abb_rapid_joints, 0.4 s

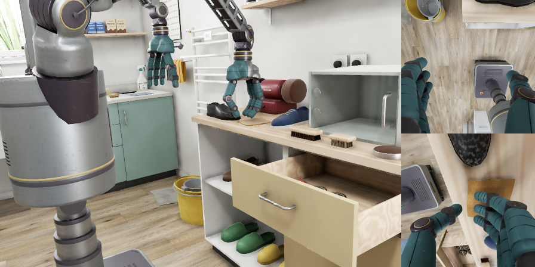R joints -19 69 -14 66 -7 54 32, 807 1 251, -6 0 -100, 97 -24 -6, 30, tips 0 -30 232, 37 28 235, 0 28 235, -37 28 235. L joints -7 27 -26 111 -12 39 83, 599 375 398, 0 0 -100, 0 -100 0, 202, tips 0 120 232, 37 -117 234, 0 -117 234, -37 -117 234. Torso joints 202. Camera -160 -1267 523, 49 84 -22, 86 -51 -7
T_ROB_R: MoveAbsJ [-18.8,68.9,-14.1,65.6,-7.0,54.2,31.9], vmax, fine, tool0;
T_ROB_R: g_MoveTo 29.6;
T_ROB_R: Set_thumb [0.0,-30.3,231.6];
T_ROB_R: Set_index [36.8,27.6,234.6];
T_ROB_R: Set_middle [0.0,27.5,234.6];
T_ROB_R: Set_ring [-36.8,27.5,234.6];
T_ROB_L: MoveAbsJ [-6.9,26.8,-26.0,110.9,-12.5,39.3,83.3], vmax, fine, tool0;
T_ROB_L: g_MoveTo 201.7;
T_ROB_L: Set_thumb [0.0,119.6,231.8];
T_ROB_L: Set_index [36.8,-116.9,234.5];
T_ROB_L: Set_middle [0.0,-116.9,234.5];
T_ROB_L: Set_ring [-36.8,-116.9,234.5];
Set_torso [201.7];

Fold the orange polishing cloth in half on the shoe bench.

T_ROB_R: MoveAbsJ [-18.8,69.9,-13.9,64.9,-7.0,52.9,32.0], vmax, fine, tool0;
T_ROB_R: g_MoveTo 29.8;
T_ROB_R: Set_thumb [0.0,-30.3,231.8];
T_ROB_R: Set_index [36.9,28.1,234.7];
T_ROB_R: Set_middle [0.0,28.0,234.7];
T_ROB_R: Set_ring [-36.9,28.0,234.7];
T_ROB_L: MoveAbsJ [-6.9,26.9,-25.9,110.8,-12.4,39.5,83.2], vmax, fine, tool0;
